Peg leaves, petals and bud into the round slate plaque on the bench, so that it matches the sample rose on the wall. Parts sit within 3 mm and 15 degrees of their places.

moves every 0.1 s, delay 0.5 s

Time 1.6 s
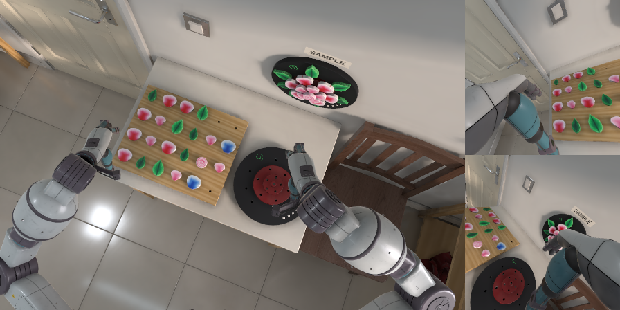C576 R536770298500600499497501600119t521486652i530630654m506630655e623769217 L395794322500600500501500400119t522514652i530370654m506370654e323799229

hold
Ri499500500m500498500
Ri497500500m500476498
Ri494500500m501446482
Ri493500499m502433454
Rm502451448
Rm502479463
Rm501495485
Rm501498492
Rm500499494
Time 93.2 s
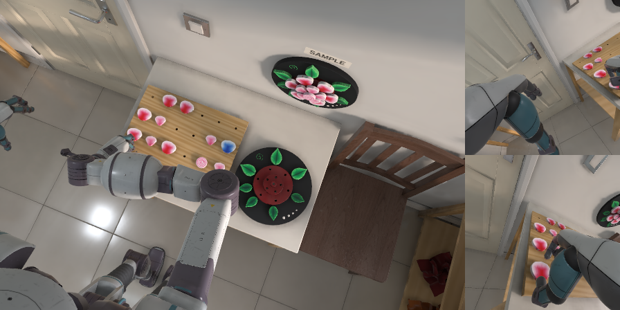C576 R389843330500600500566500575029t524524634i525593635m509554593e483776286 L316794341500600500464500407119t522514652i530370654m506370654e241676246

hold
Rt500503499i500497500
Rt500504499i500495500
Rt500505500
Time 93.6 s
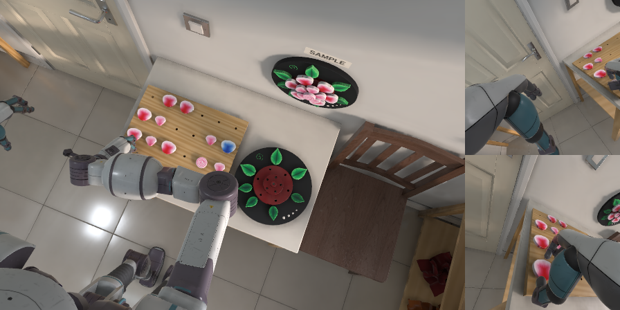C576 R389847330501600499566500575029t524524634i525593635m509554593e482778285 L316794341500600500464500407119t522514652i530370654m506370654e241676246

Rt501500500i500499500
Rt500503499i500497499m500500499
R500501500t501505498i501495498m500499496
Rt500507498i501493498
Rm500500496
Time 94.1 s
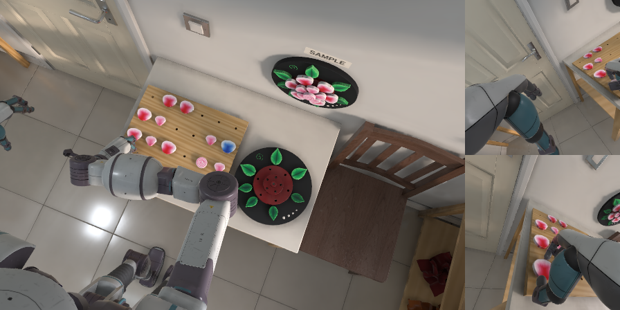C576 R389847330501600500566500575026t524526633i525590635m509554593e482778284 L316794341500600500464500407119t522514652i530370654m506370654e241676246

R500499500i501492498m500500496
R500495500m500500496e501495503
R500490501t500507498m500500496
R500484501
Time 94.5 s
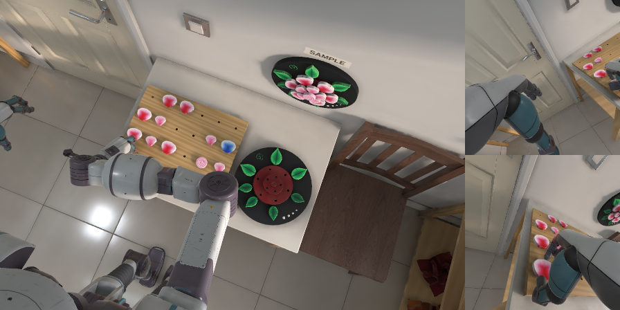C576 R389847330501600500566500575025t524526633i525590635m509554591e482778284 L316794341500600500464500407119t522514652i530370654m506370654e241676246

R505480498499497500500m500500496
R513475496499492500500
R528476493500484500500m500500496e545474500
R546482487500473500500e571463492
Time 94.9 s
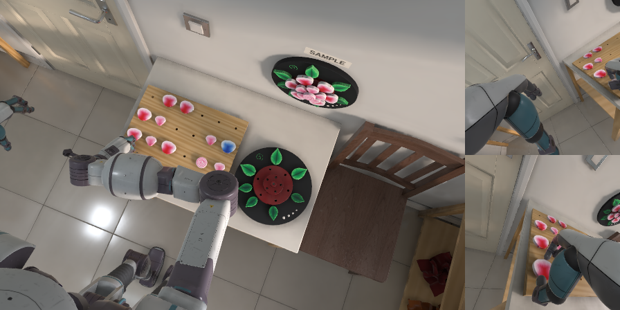C576 R389845330501600500566500575025t524526633i525590635m509554586e482777285 L316794341500600500464500407119t522514652i530370654m506370654e241676246

R558489483500467500500m500501498e587457479
R561495482500465501500e588456467
R560498482499465501500e584454458
R559500481499465501500e579453450
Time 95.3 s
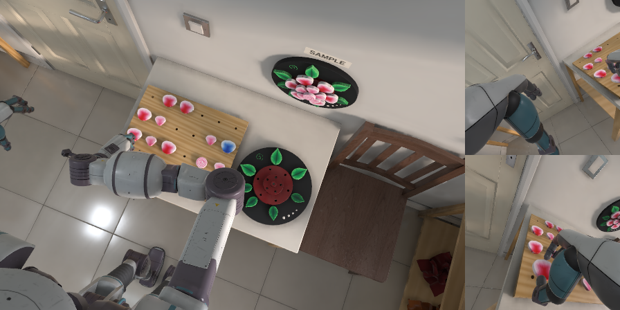C576 R393836329501600499559500580025t524526633i525590635m509554581e487773286 L315794342500600500464500407119t522514652i530370654m506370654e241676246

R560500481499464501500e573450444
R563500480499463501500e564446441
R565500480499463501500e552440444
R560500482499465501500e537442455
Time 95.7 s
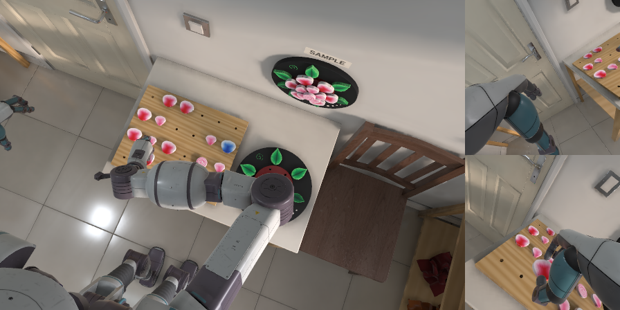C576 R417832322501600500516499599026t524526633i525590635m509555579e519756279 L316794342500600500464500407119t522514652i530370654m506370654e241676246

R552500484498469501500e524449466
R545501486498473501500e513452481
R533499493499481501500e504457496
R520500497499489501500e497468506
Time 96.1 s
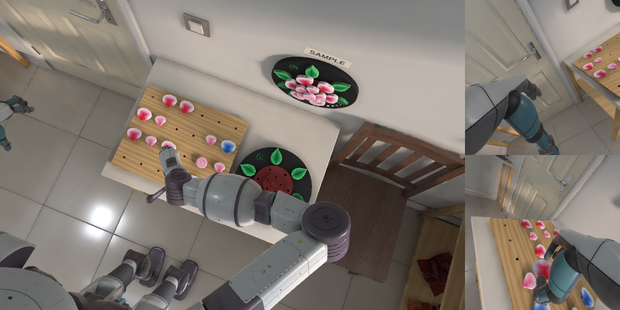C576 R439832315502600500469500595026t524526633i525590635m509555579e550735257 L315794341500600500464500407119t522514652i530370654m506370654e241676246

R512500498498493500500e494474511
R510500498498494500500
R510502496499494500500
R511500496499494499500e494480509
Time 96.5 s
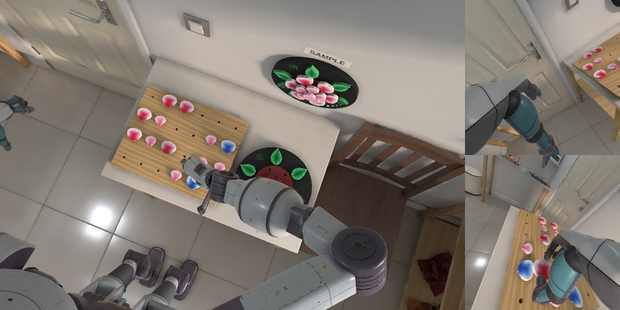C576 R464832307501600501427499568026t524526633i525590635m509555579e562714241 L316794341500600500464500407119t522514652i530370654m506370654e240676246

R511500496499494499500e497486504
R511500497499494500500e499491501
R512500498500494499500e501495497
R511500498500494500500e503499494
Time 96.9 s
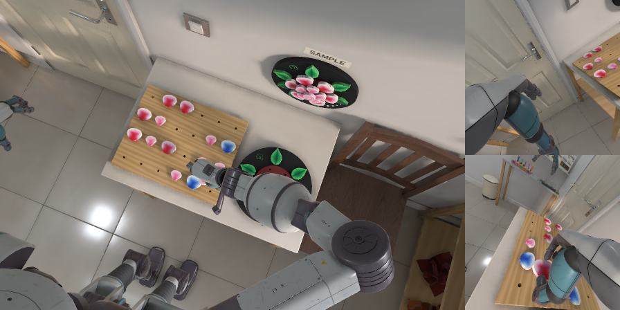C576 R468832306499600500420499561026t524526633i525590635m509555579e560702244 L316794341500600500464500407119t522514652i530370654m506370654e240676246

R510500498500494500500e507509486
R510501497500494500500e512520477
R514500495499492500500
R525501491499486500500
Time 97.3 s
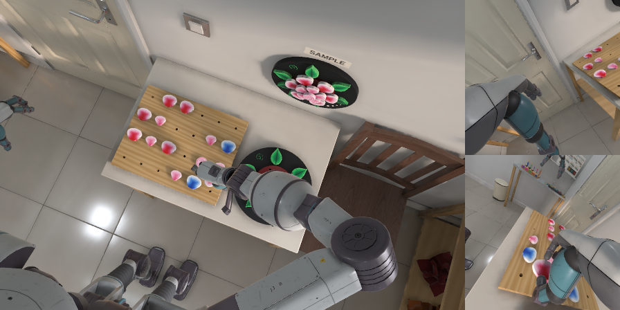C576 R473832305500600500415500553026t524526633i525590635m509555579e559697245 L315794341500600500464500407119t522514652i530370654m506370654e241676246

R535500490500480500500e517542452
R539500488500478500500e512538458
R547502485499473500500e507530468
R556503484499467499500e503517482
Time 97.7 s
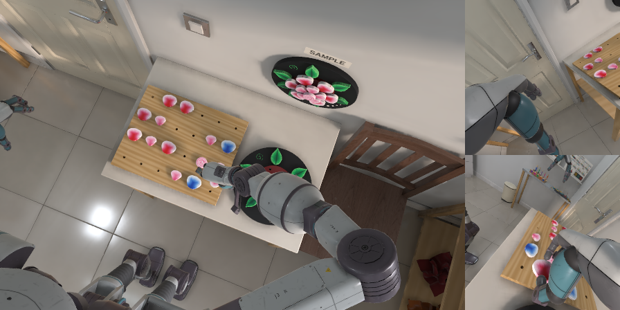C576 R478832304500600500410500544026t524526633i525590635m509555579e562700239 L315794342500600500464500407119t522514652i530370654m506370654e240676246

R555507484499468499500e500508496
R546512487499473499500e498505505
R530515492498482499500e497505509
R515515496498491499500e497505510
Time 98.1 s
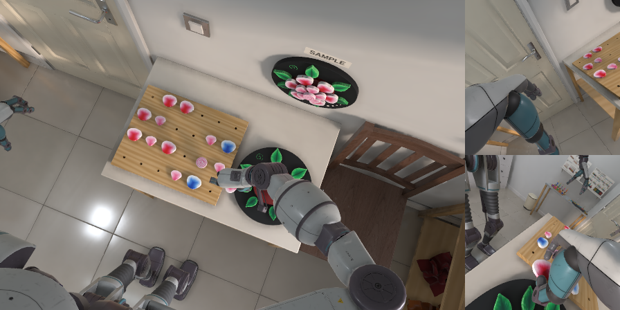C576 R490832300500600500402500520026t524526633i525590635m509555579e569716221 L316794341500600500464500407119t522514652i530370654m506370654e241676246

R505511499499496498500
hold
hold
hold
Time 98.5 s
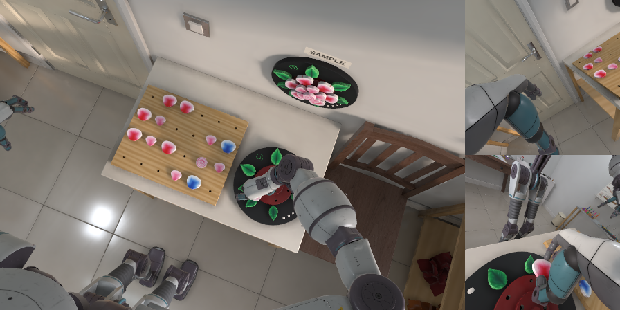C576 R514836293498600501404499473026t524526633i525590635m509555579e570721216 L316794341500600500464500407119t522514652i530370654m506370654e241676246

hold
R500502500498500500500
R500503500495500499500
R500504500494500499500
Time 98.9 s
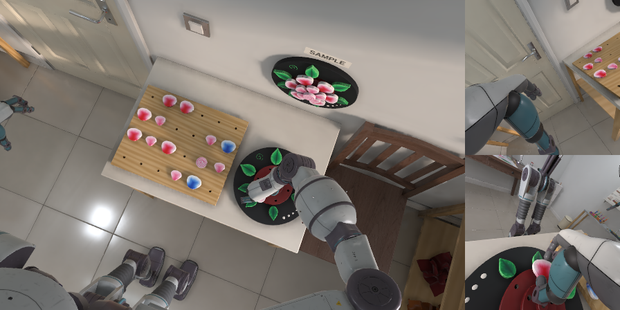C576 R516839292500600500406500467026t524526633i525590635m509555579e569723218 L316794342500600500464500407119t522514652i530370654m506370654e241676246

R500503500494500499500
R499504499
R500504499
R500505499
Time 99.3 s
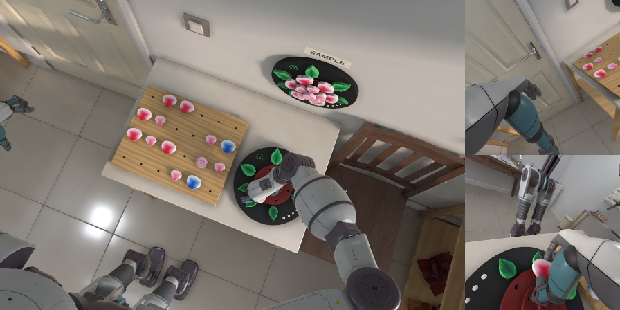C576 R516840292500600498406499467026t524526633i525590635m509555579e569723219 L316794341500600500464500407119t522514652i530370654m506370654e241676246

R500505500
R500503501499499500500
hold
R499500500500500500500
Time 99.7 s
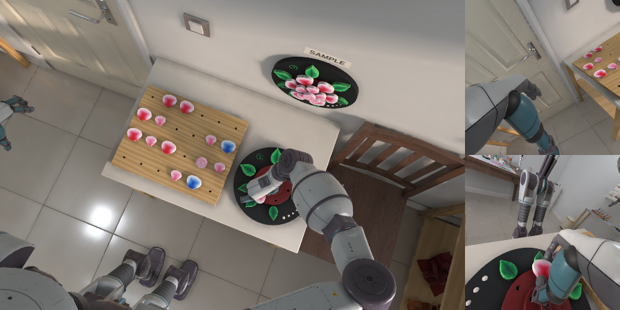C576 R516841292501600491405498467026t524526633i525590635m509555579e568724224 L316794342500600500464500407119t522514652i530370654m506370654e241676246

hold
Ri501493497m500501500
R500500500t500503499i501497499
Rt500499500i500501500m500499500
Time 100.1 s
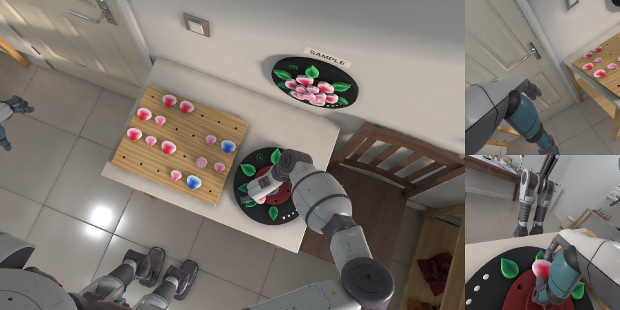C576 R517843292501600490406498467026t524526633i525590635m509555579e567725225 L316794341500600500464500407119t522514652i530370654m506370654e241676246

Rm500499500
hold
Rt500498500i500502500
R500499500
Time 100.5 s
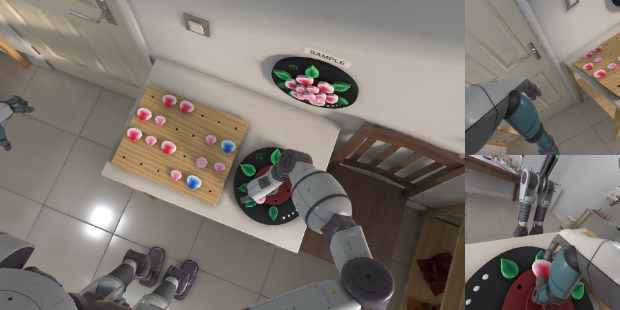C576 R516843291501600490406498467026t524526633i525590635m509555579e567725225 L316794341500600500464500407119t522514652i530370654m506370654e241676246

R499495501500501500500m500500505
R496488502500503500500m500500507
R483485509501511500500m500499509e502492497
R466486517501521500500m500500508e501493498
R453490523501528501500m500500506e500497501
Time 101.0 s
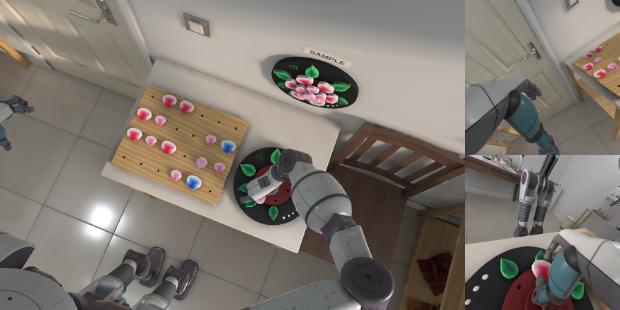C576 R516843292501600490406498467028t524525633i525592635m509555579e567725225 L316794341500600500464500407119t522514652i530370654m506370654e241676246

R445494528502533501500m500501504e499499504
R445498528502534501500e498497510
R448499526503532501500e496492517
R456499522503527501500m500500501e494488521
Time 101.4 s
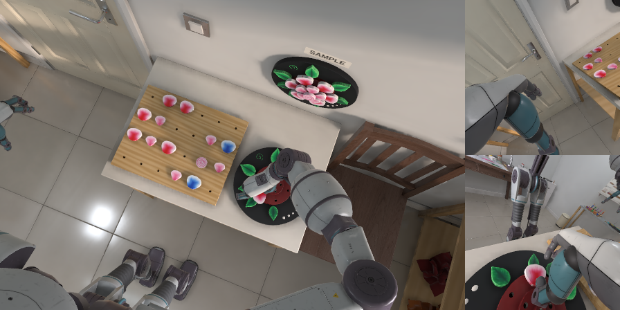C576 R511838294501600491402499478029t524524633i525592635m509554587e568723223 L316794341500600500464500407119t522514652i530370654m506370654e241676246

R468498515503519501500
R479499510502512501500
R484501506501509501500
R485500507502509500500
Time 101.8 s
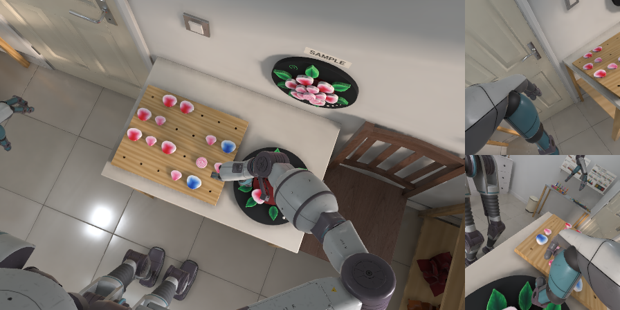C576 R489836305497600492403500525029t524524633i525592635m509555592e567722227 L315794341500600500464500407119t522514652i530370654m506370654e241676246

R486499508502509500500
R485499507501508500500e488480525
R484500506500508500500e491493517
R482500507500510500500e499514502
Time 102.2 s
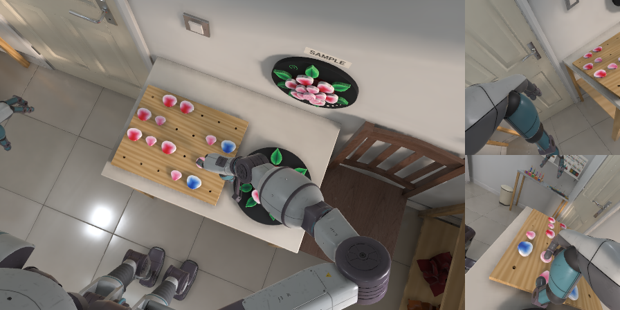C576 R476836312496600494413499549029t524524633i525592635m509554593e564716236 L315794341500600500464500407119t522514652i530370654m506370654e241676246

R479500509500513500500e504538489
R477500512501515500500e504547487
R478499514502516500500e499542492
R475500514501516499500e494537500
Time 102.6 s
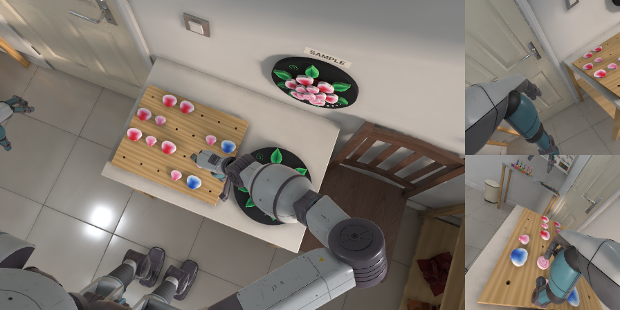C576 R470836315495600496420499560029t524524633i525592635m509554593e560709246 L316794341500600500464500407119t522514652i530370654m506370654e241676246

R467499517501520499500e488544507
R458500521501526499500e479553515
R452501524502530499500e469557525
R447498528502533499500e455555537
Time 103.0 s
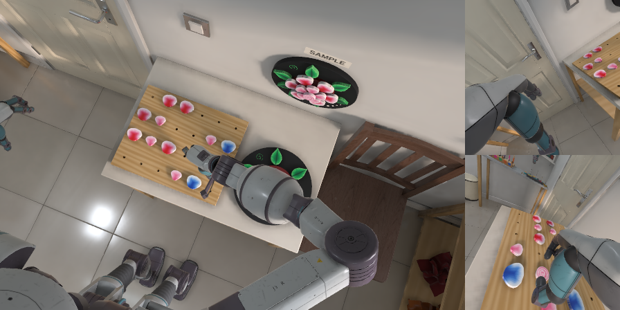C576 R461836319495600497433499574029t524524633i525592635m509554593e560720245 L316794341500600500464500407119t522514652i530370654m506370654e241676246

R442500528501535499500e442553546
R441499528501535498500e431548550
R442500528501535497500e423542549
R443502527500534497500e416537545
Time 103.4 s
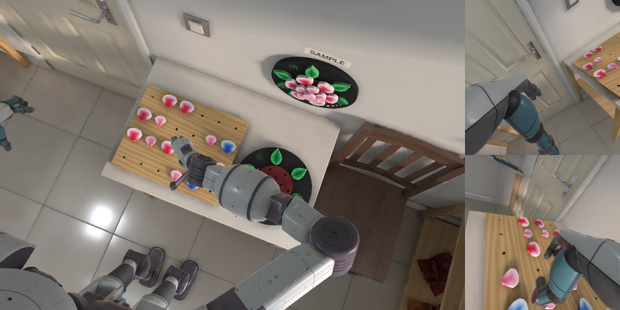C576 R448836325496600497455500589029t524524633i525592635m509554593e554738249 L315794341500600500464500407119t522514652i530370654m506370654e241676246

R446504525499532498500e416531538
R455507520499527498500e425524528
R466511514500520498500e441511522
R481511509500512498500e464503513
